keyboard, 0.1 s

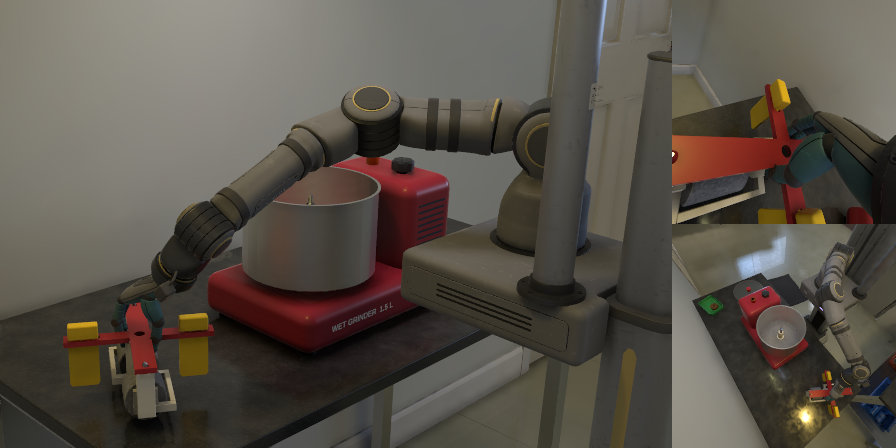R -258 641 1292, 1 100 0, -88 1 48, 33, tips 12 19 104, 20 64 105, 5 65 104. Base. Camera 731, 1 33 94, 100 -4 0

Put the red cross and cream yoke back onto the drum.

> d6 r19 w8 e2 x15 thumb 0 3 -2 index 0 -2 -1 middle 0 -2 -1
